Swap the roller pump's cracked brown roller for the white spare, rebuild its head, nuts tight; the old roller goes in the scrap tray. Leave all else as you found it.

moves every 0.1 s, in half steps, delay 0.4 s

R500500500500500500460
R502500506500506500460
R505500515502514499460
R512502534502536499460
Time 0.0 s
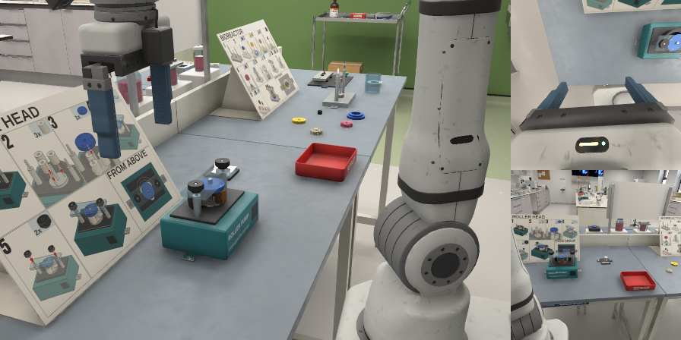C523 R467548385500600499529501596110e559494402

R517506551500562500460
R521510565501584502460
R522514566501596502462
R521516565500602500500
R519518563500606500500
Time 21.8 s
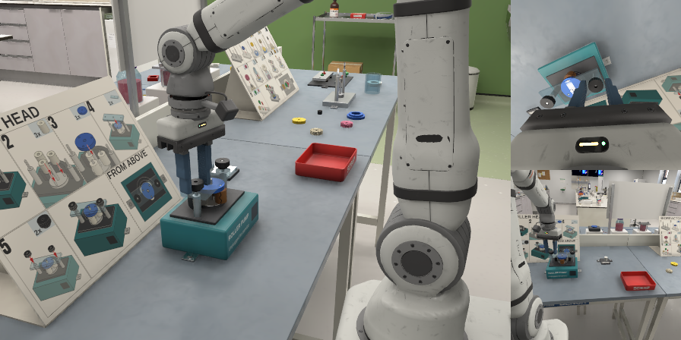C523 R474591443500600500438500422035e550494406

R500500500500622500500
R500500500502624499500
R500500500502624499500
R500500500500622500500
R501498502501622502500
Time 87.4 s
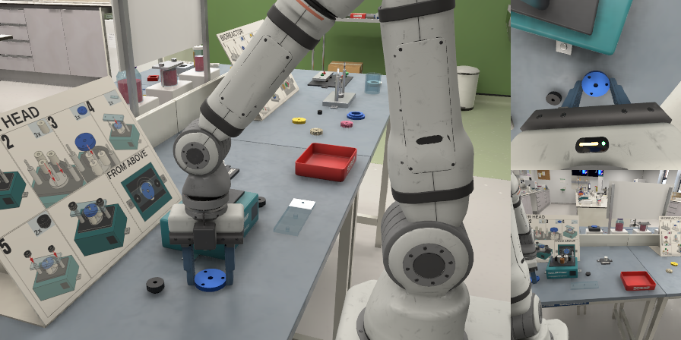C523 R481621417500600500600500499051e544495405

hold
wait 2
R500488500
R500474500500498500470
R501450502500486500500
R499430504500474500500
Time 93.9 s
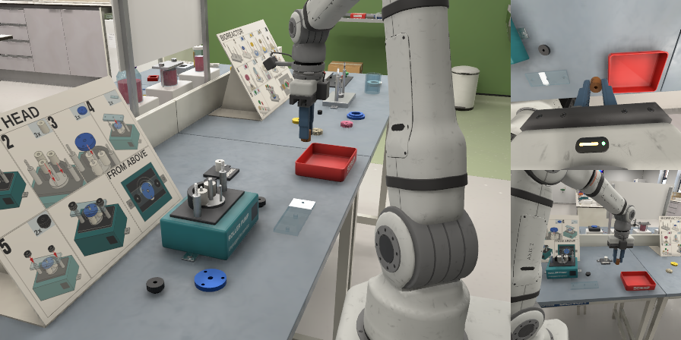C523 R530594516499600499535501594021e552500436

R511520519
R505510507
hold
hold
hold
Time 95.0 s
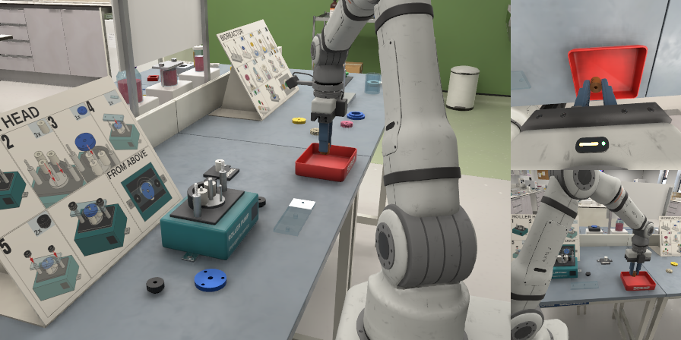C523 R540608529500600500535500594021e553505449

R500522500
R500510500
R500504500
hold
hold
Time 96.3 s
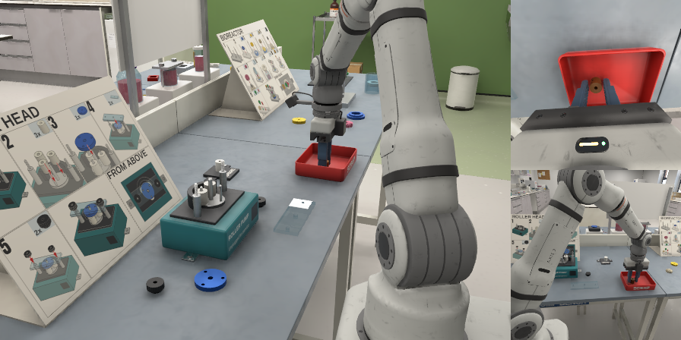C523 R540619529500600500535500594037e552508453

R500490500
R500476500
R497456499
R491442499
R465442498500498500500
R435452498500496500500
R409470497500494500500
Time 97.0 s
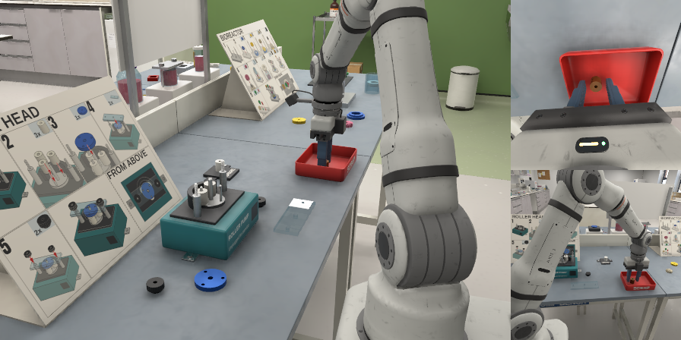C523 R540615529500600500535500594038e552507451

R399484496500492500500
R392496495500492500500
R390504495500492500500
R390508495500492500500
R392512495498492501500
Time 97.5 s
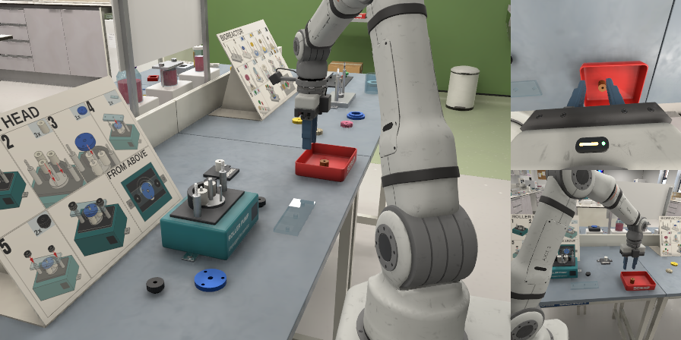C523 R525603528500600500532500595038e546505447

R394514496499494503500
R401516496501494502500
R416514497
R433512497500496500500
R457506499
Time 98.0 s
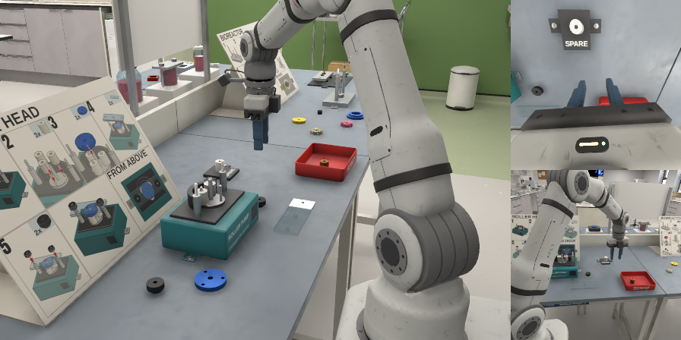C523 R496605527501600500525500597038e534511452

R478504497
R493500498501500502500
R498500501
hold
hold
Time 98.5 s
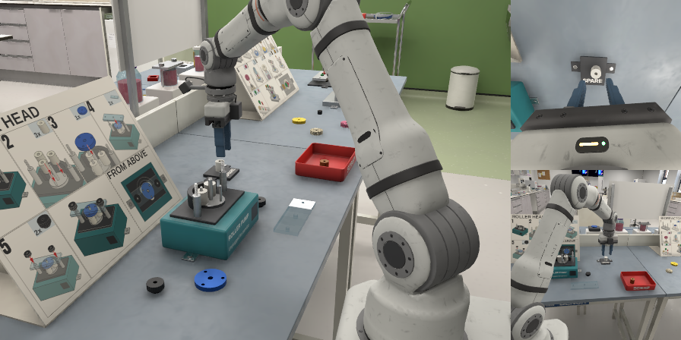C523 R479608526501600500522500598038e526515454

R499510503
R495522504
R496534506
R495540504
R499530503
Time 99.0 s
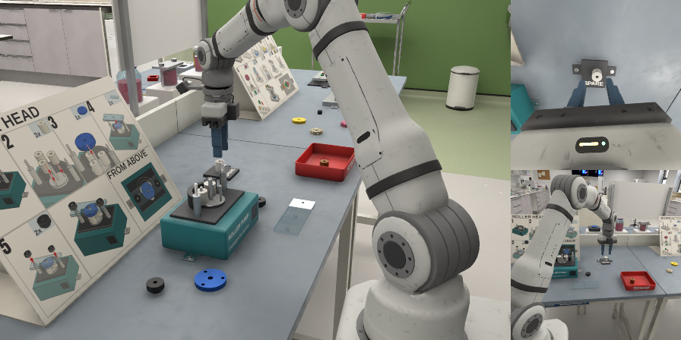C523 R478608527500600500522500598038e525516455

R500518500
hold
hold
hold
R500500500500500500462
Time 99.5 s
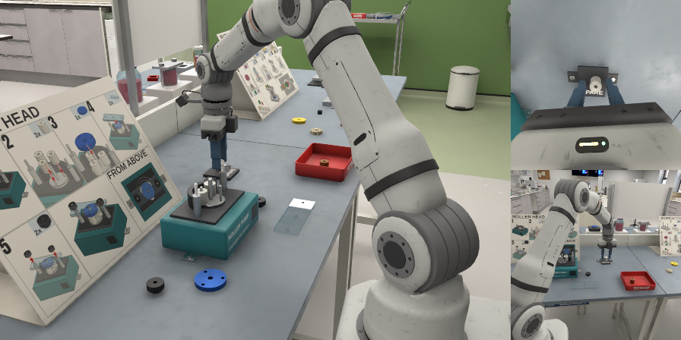C523 R477616528500600500522500598038e523518457

hold
hold
R500498500
hold
hold
hold
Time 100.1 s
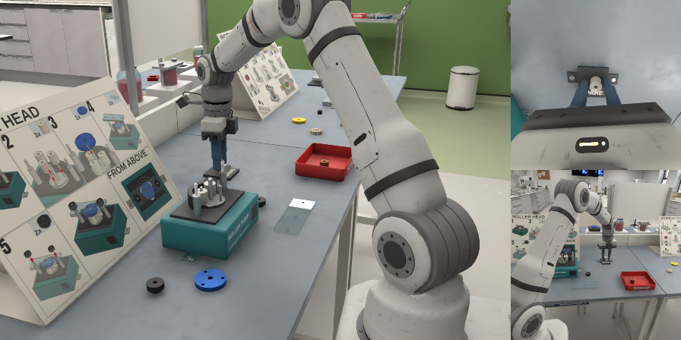C523 R477617527500600500522500598025e523519458

hold
R500490500
R499476498
R500456489
R503440478
R505430456
R506428436
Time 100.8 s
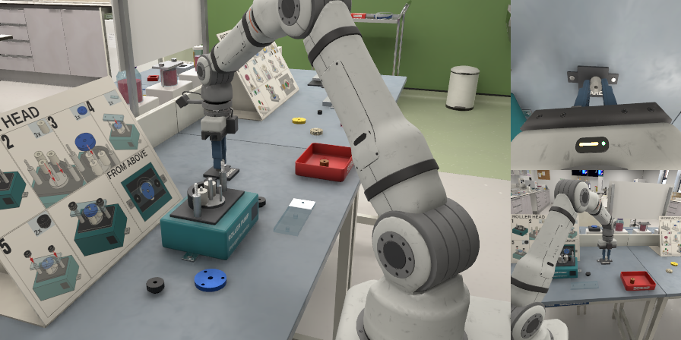C523 R477615528500600500522500598021e524518457

R507432421500498500500
R508438412
R509446407
R508452406497498499500
R509458403
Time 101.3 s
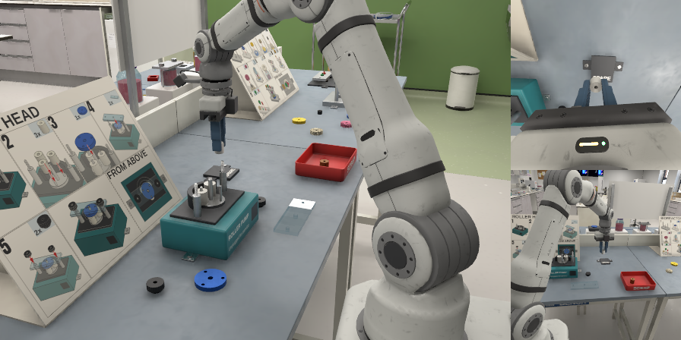C523 R478599517500600501522499598021e530508443

R508462399
R509468397498498501500
R509476397
R509486397
R508494395
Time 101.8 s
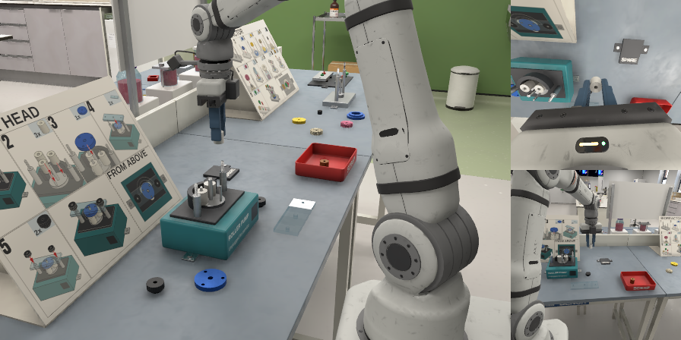C523 R480587494500600500520500598021e537499428

R509512401500498500500
R507530414
R505542445
R501544472
R499534492
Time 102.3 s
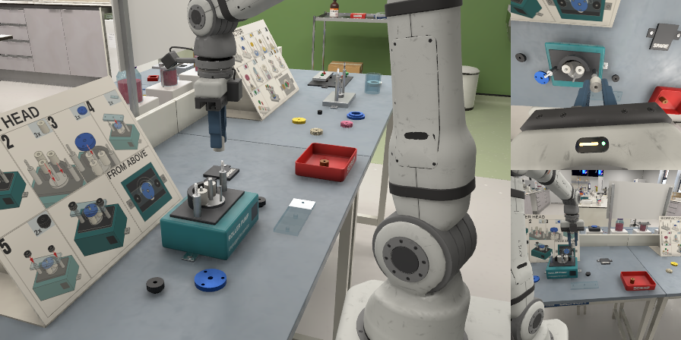C523 R482582467500600500520500598021e550494410

R499520498
hold
hold
R500500500
hold
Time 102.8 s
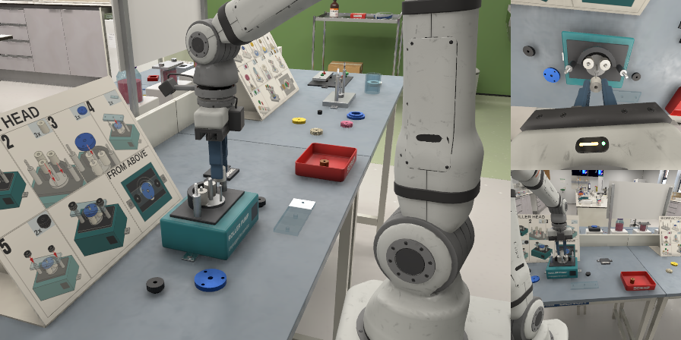C523 R483591454500600500519500598021e553494406

hold
R500502500500506500500
R500506500500512500500
R500510500500518500500
R500510500500522500500
R500514500500518500500
R500518500500510500500
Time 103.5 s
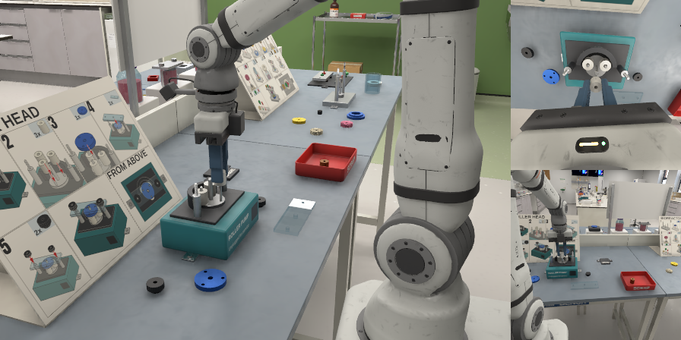C523 R483592454500600500523500597021e552494407

R500520500
R500522500500502500500
R500522500
R500520500
R500514500
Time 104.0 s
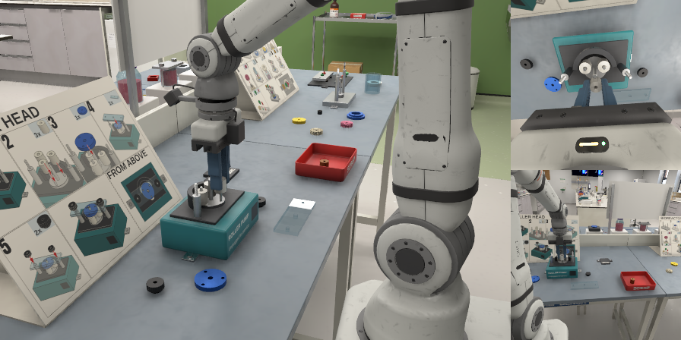C523 R483597454500600500535500594021e551494408

R500508500
hold
hold
R500502500500500500517
hold
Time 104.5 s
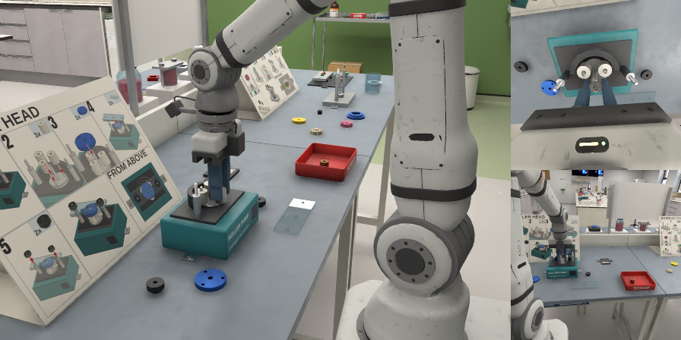C523 R483601454500600500536500593021e549494409

hold
hold
hold
hold
hold
hold
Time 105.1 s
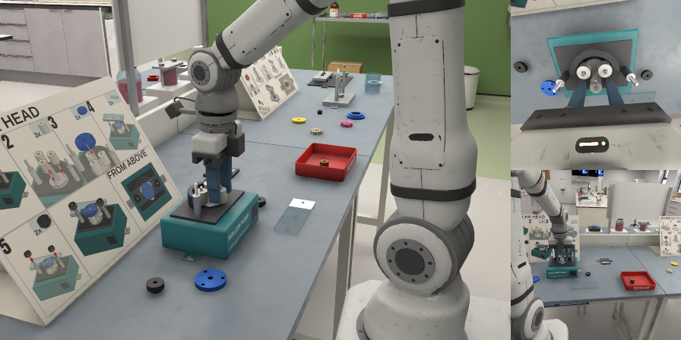C523 R483601454500600500536500593038e549494409

R500490500
R500476500
R500454500
R502438499500500500530
R501432496500506500500
R499438485500514500500
R498458458500528500500
R496480429500542500500
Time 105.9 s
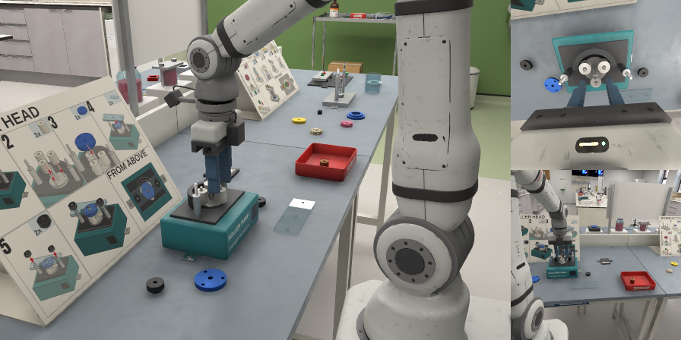C523 R483592454500600500536500593038e553494407

R495510410500558500500
R494534407500570500500
R495556410498578501500
R496572418498580501500
R496584431498578501500
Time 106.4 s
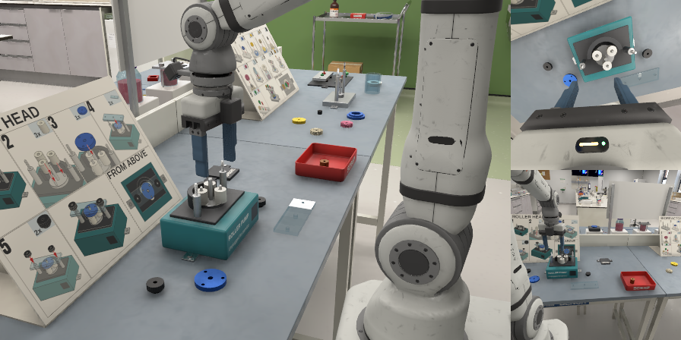C523 R483583443500600501557500582068e559494402

R497588444498570501500
R498580460498556501500
R501566474498540501500
R501546485500524500500
R501528491500512500500
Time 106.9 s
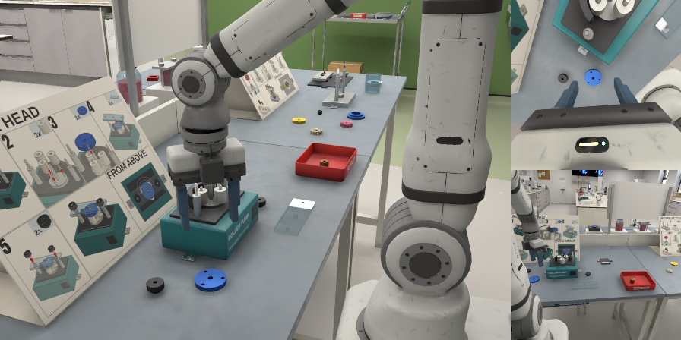C523 R481600422500600500597500526068e559494402

R499512496
hold
hold
hold
R500510500
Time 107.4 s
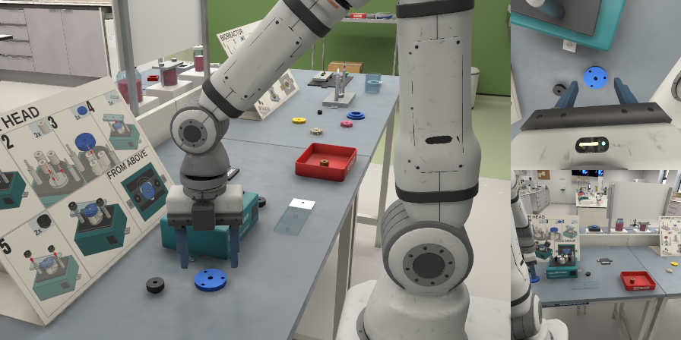C523 R481614417501600500600499499068e549494404

R500520500501502502500
R500530500
R502532499500500500500
R500524500
R500514500
hold
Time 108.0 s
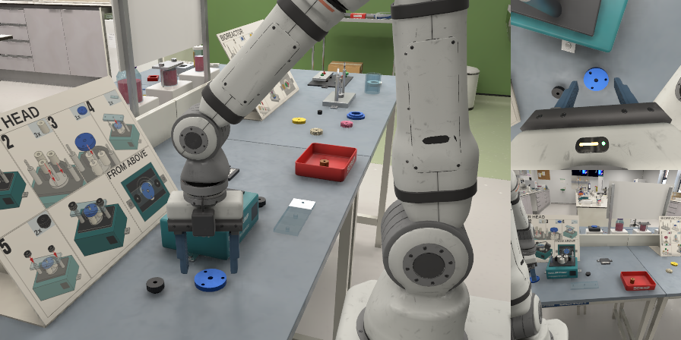C523 R481617417500600500600500499068e548494404

hold
R500500500500500500460
R500500500500500500460
R500500500500500500460
R500500500500500500460
R500500500500500500460
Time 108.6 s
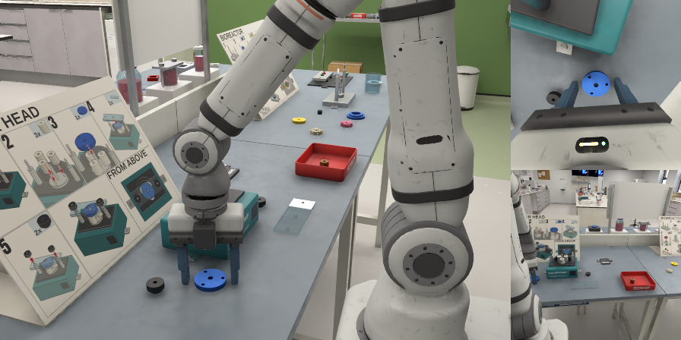C523 R481621417500600500600500499068e544495405

R500500500500500500490
R500500500500500500490
R500500500500500500490
hold
hold
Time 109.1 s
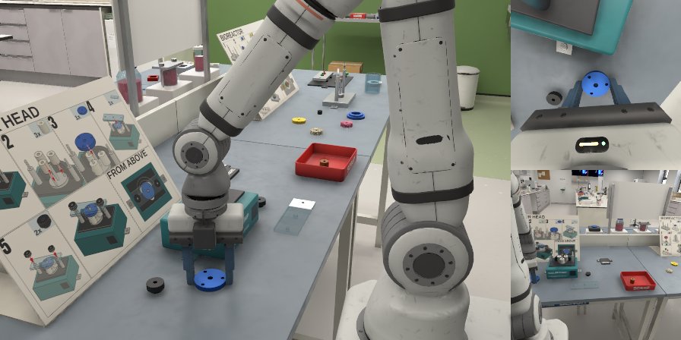C523 R481621417500600500600500499051e543495405

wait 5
R500488500
R501476502
R501454502500502500500
R499434504500506500500
R498414513500508500500
R497404522500510500500
R498402535500510500500
R496408548500512500500
R496418565500514500500
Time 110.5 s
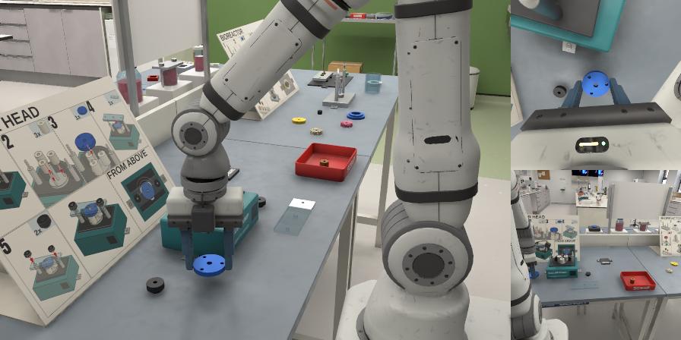C523 R481610418500600500600500496051e554494403

R495432579501514497500
R492452590501512497500
R491474599502512499500
R493506596500510500500
R495530585500508500500
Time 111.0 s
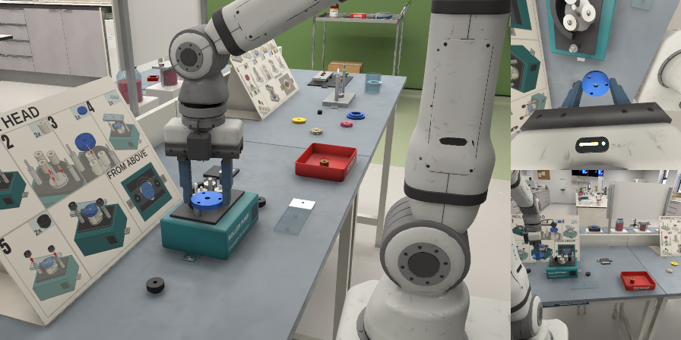C523 R481588428499600499599501487051e562494401

R495546557502506499500
R498548530503504501500
R499536509503502501500
R501520502
R500508500
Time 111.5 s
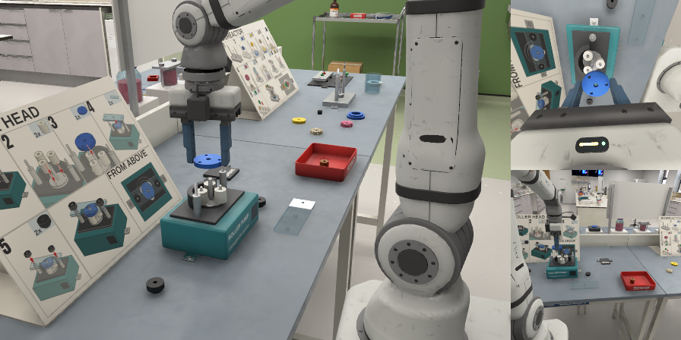C523 R479585453500600499597500476051e551494407

R500502500
hold
hold
R500502500500504500500
R500506500500508500500
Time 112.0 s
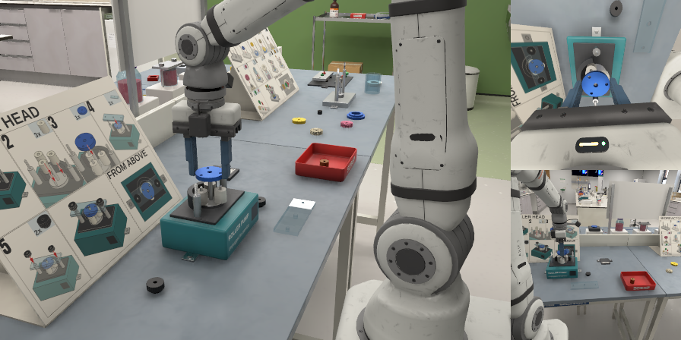C523 R479591456500600500597500475051e549494409

R500510500500512500500
R500510500500512500500
R500510500500510500500
R500510500500506500500
R500510500
R500510500
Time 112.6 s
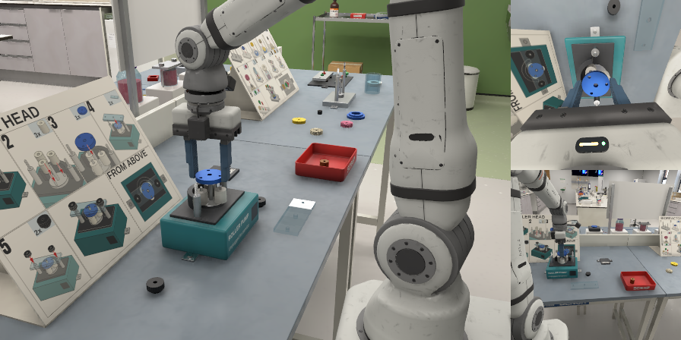C523 R479593456500600500595500469051e549494409

R500510500
R500508500
R500508500
R500506500
hold
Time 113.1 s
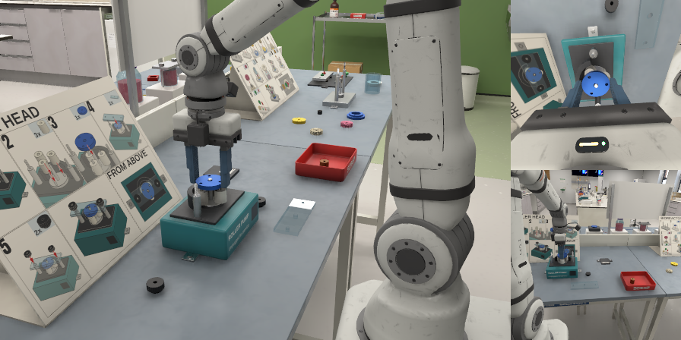C523 R479596456500600500594500465051e547495410

hold
R500502500500502500517
hold
R500502500500500500500
hold
hold
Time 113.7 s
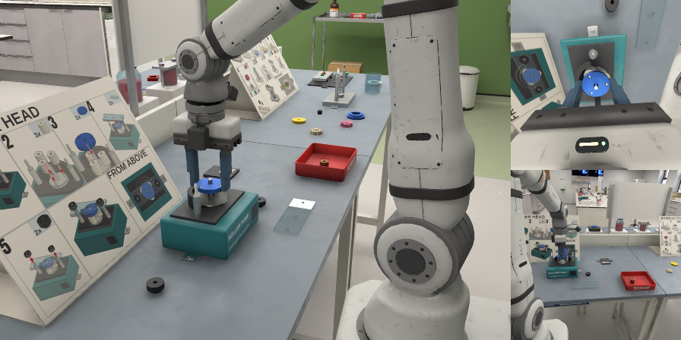C523 R479597456500600500594500465051e547495410

hold
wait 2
R500488500
R504474501500500500497
R519456506
R540444515
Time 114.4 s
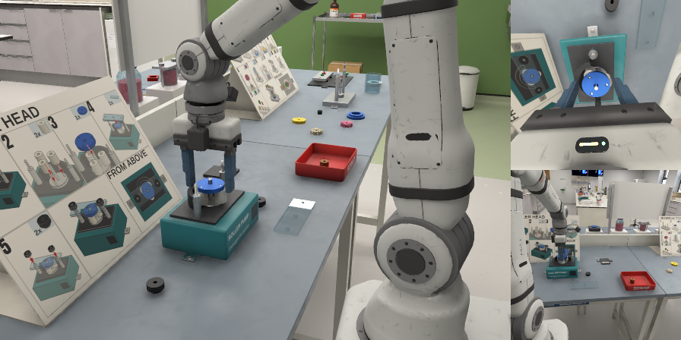C523 R479597456500600500594500465068e547495410

R567446527
R591460533
R603482537
R604504539
R597536537
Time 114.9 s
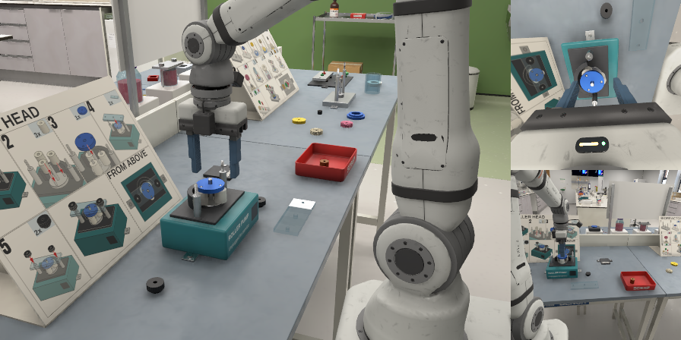C523 R484588458500600500594500465065e555494405

R586562532
R566584523
R547596517
R527594509
R515580505
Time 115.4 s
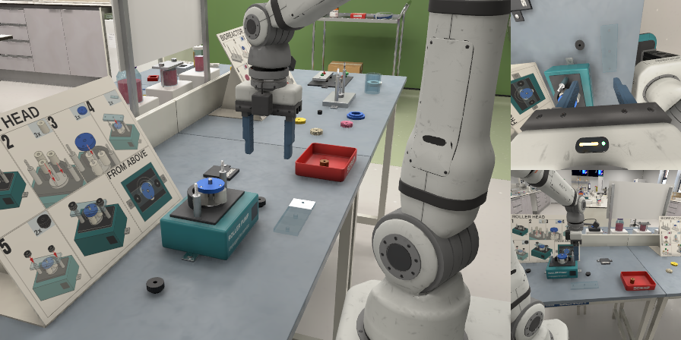C523 R510589467499600500594501465065e561494399

R506554500
R502532499
R500514500
hold
hold
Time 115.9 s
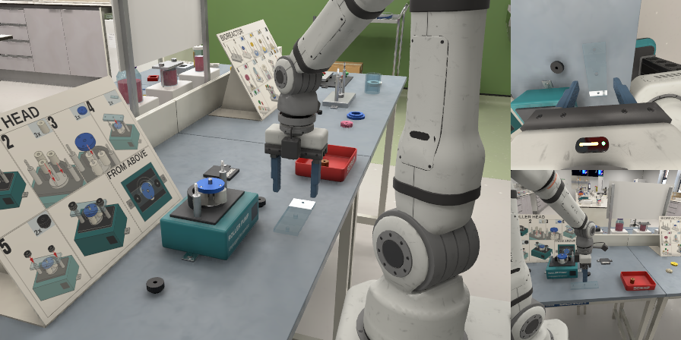C523 R519611471500600500594500465065e555494409

hold
R500510500
R500520500
R500530500
R500532500
R500524500
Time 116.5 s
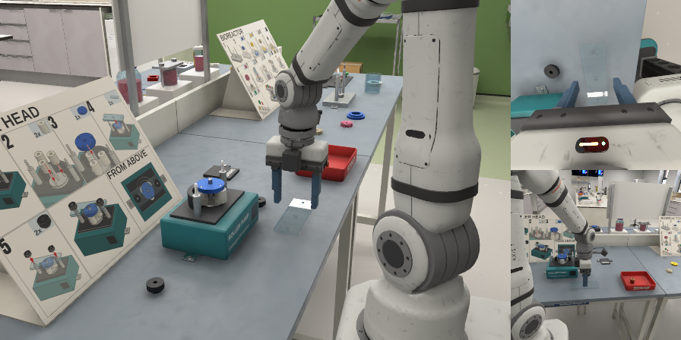C523 R519614471500600500594500465065e554494411

R500514500
hold
hold
R500500500500500500460
R500500500500500500460
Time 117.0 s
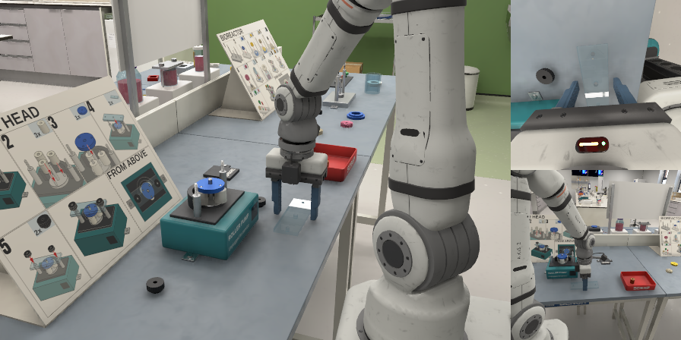C523 R519621471500600500594500465065e551495416

R500500500500500500460
R500500500500500500460
R500500500500500500460
R500500500498500501490
R500500500498500501490
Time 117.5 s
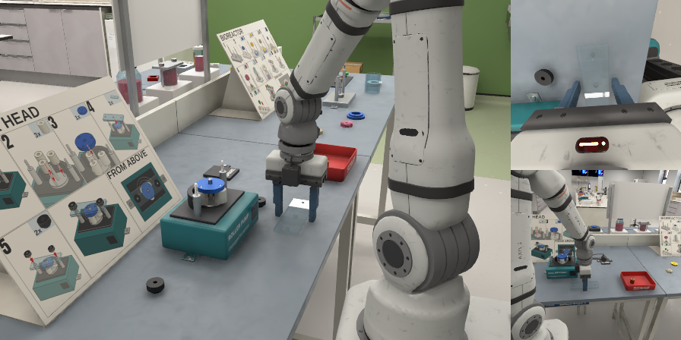C523 R519621471500600500594500465054e551495416

R500500500500500500490
hold
hold
hold
hold
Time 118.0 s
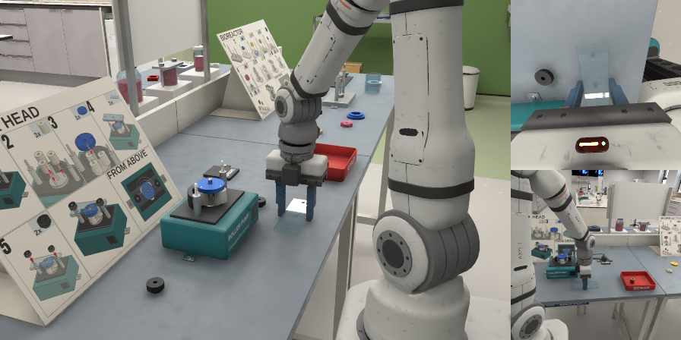C523 R519621471500600500594500465047e551495416

R500490500
R499476498
R497454499
R496434499
R488416496
R478406491
R461404487
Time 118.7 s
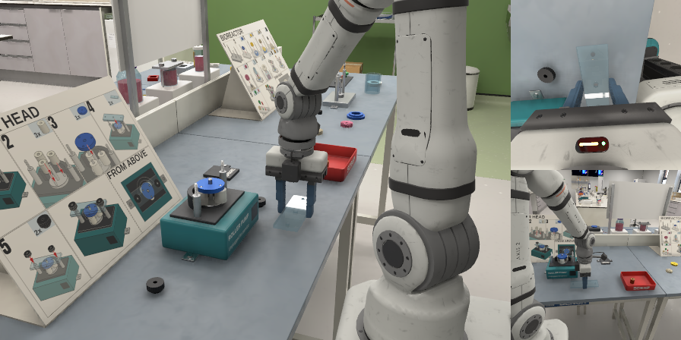C523 R519618470500600500594500465047e552495414

R449410482
R434424477
R422438473
R410456469
R405474467
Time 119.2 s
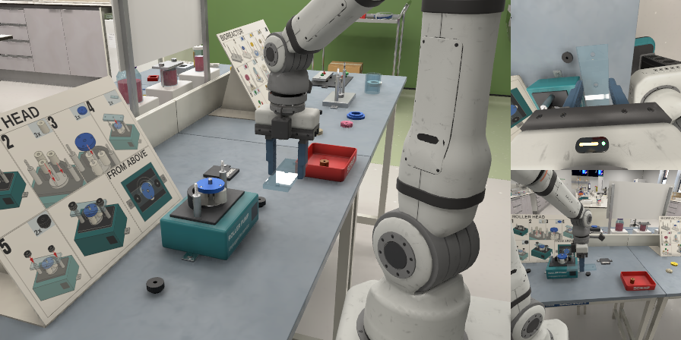C523 R513595468500600500594500465047e559494402

R407494466
R414508468
R436522476
R458530485
R481526494
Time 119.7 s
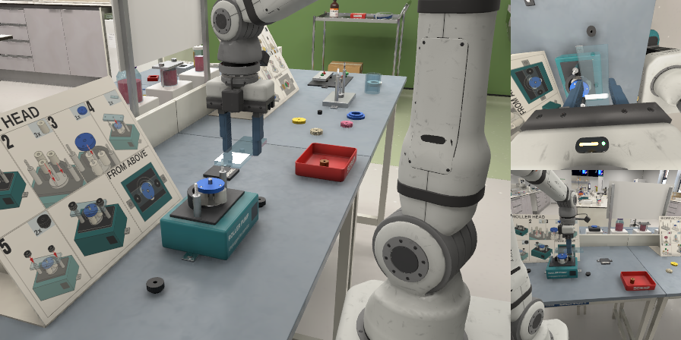C523 R489582459501600500594499465047e556494404

R493516498
hold
hold
hold
R500504500
